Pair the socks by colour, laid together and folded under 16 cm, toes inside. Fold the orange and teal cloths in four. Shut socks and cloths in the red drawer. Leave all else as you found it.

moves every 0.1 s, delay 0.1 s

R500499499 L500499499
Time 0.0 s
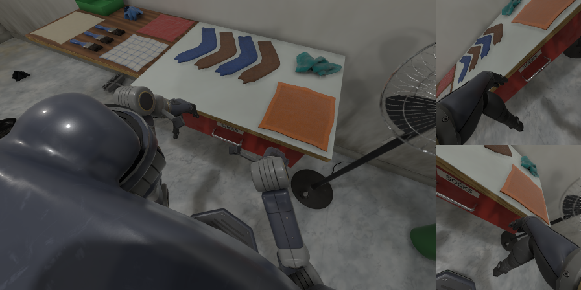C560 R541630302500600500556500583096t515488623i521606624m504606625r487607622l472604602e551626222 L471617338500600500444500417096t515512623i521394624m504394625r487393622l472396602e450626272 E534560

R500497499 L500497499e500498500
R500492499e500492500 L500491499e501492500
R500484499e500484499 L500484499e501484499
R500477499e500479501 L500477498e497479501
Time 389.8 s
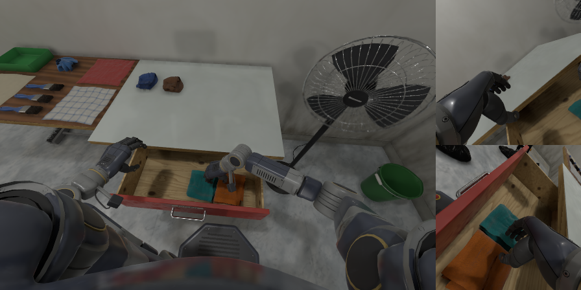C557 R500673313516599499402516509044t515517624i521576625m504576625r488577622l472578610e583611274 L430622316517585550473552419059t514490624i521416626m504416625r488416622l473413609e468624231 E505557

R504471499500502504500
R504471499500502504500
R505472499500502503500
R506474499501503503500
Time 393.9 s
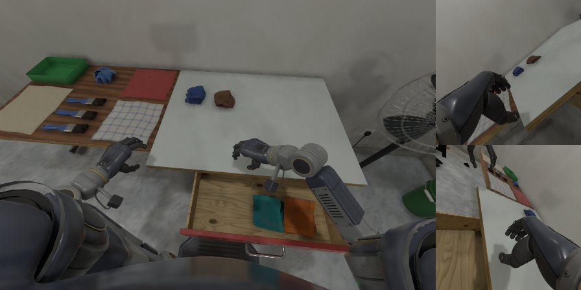C557 R524628314484598513425479563044t515517624i521576625m504577625r488577622l472578610e599614237 L431623316517585550473553420059t514490624i521416626m504416625r488416622l473413609e471624230 E505557

B503509500
hold
L502498498
hold
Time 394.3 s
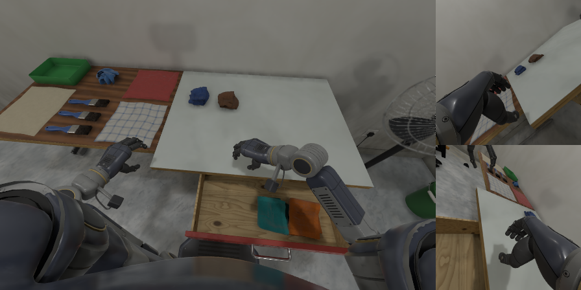C557 R523628314484598513425479563044t515517624i521576625m504577625r488577622l472578610e597614237 L431622316517585550473553420059t514490624i521416626m504416625r488416622l473413609e469624231 E505557

hold
hold
R499499502500501500500t500498500i500502500m500502500r500502500l500502500 L500500502t501495500i500504500m500505500r500505500l500504500
R500499504 L503500505
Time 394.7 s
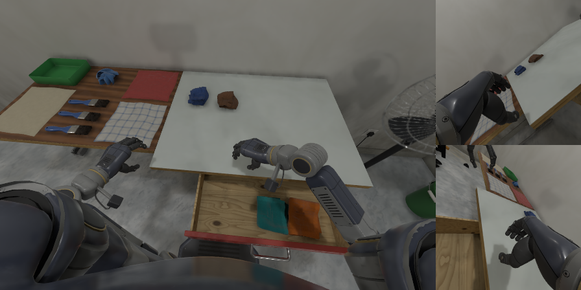C557 R523628314484598513425479563044t515517624i521576625m504577625r488577622l472579610e597614238 L430622316517585550473553420059t514490624i521416626m504416625r488416622l473414609e468624231 E505557

R500500508501503501500 L505500510i500504500m500505500l500504500
R499499512501504502500 L505500514499500500500t500496500i500501500m500501500r500502500
R499498516501505502500 L507500519t500490499i500504499m500502499
R499499520501506502500 L508501523499500499500t500499500i500502500m500501500
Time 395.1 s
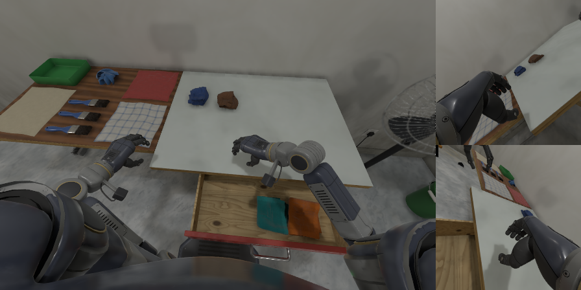C557 R523628319482597515428477566048t515516624i521578625m504578625r488579621l472580610e595615240 L432622321517585549473552419048t515484624i521421626m504421625r488421622l473418609e466625231 E505557

R499499523502507502500 L510501526t500503500
R498499525502508502500 L511500529499499500500i500499500
R498498527502508502500 L512501531499499500500
R499498528502508503500 L512501532499500499500
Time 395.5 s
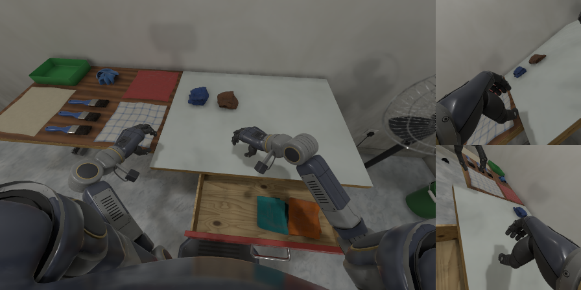C557 R522628330481597518437474573048t515516624i521578625m504578625r488579621l472580610e592617245 L437623334518586548473551418048t515484624i521422625m504422625r488421622l473418609e460626234 E505557

R499499529503509503500 L513501532499500499500
R498499529502509502500 L513501532
R498498528502508502500 L512501531499500500500
R498498527503508503500 L511501531499500499500
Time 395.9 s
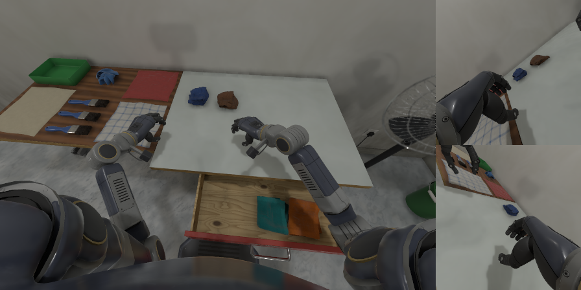C557 R522627343481595523447470580048t515516624i521578625m504578625r488579621l472580610e589617253 L443624348519587546474550417048t515485624i521422625m504422625r488421622l473418609e451628240 E505557

R498499525503507503500 L511501529
R498500524502506502500 L511502526499499499500
R498500524502506501500e498495518 L510502525
R497500524502506502500e497495517 L510502525
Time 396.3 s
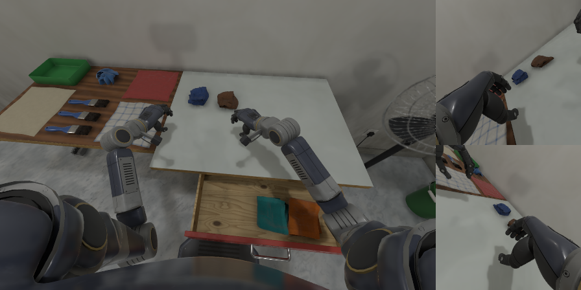C557 R521627355480594528457466584048t515516624i521578625m504578625r488579621l472580610e587616260 L447625361520588544475548416048t515485624i521422625m504422625r488421622l473418609e445628249 E505557

R497502525502507502500e494496516 L510503526499500500500
R497503526502507502500 L510504527
R497504527502506502500 L511505527499500499500
R496505528503506501500 L511506528
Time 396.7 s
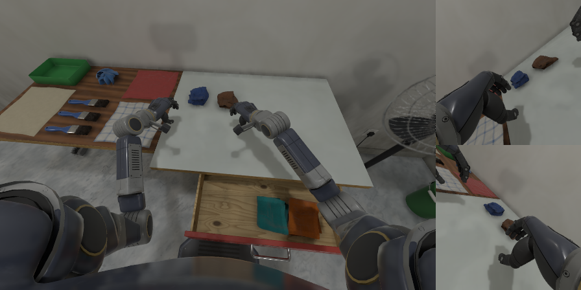C557 R519628366480593532466463587048t515516624i521578625m504578625r488579621l472580610e585614267 L452627373520588543475547415048t515485624i521422625m504422625r488421622l473418609e440626258 E505557

R496505527503507501500 L511506528499499500500
R496505527502507502500 L511506527499499500500
R496506526502506502500 L510505526499500499500
R496506524502505501500 L509505524
